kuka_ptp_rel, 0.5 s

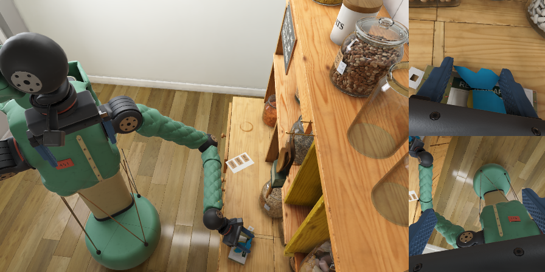R joints 154 14 -106 83 -29 102 -114, 535 95 1668, 0 0 -100, 0 -100 0, 110. L joints 4 46 -12 121 -3 -84 65, 701 514 885, 63 53 -57, 64 -77 0, 59. Torso joints 721. Camera 952 146 2125, -55 31 -78, 49 87 0

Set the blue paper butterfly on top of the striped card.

L: PTP_REL {A1 -0.21, A2 -0.08, A3 -0.02, A4 -0.16, A5 -0.19, A6 0.27, A7 0.11}
L: GRIP(57.9)
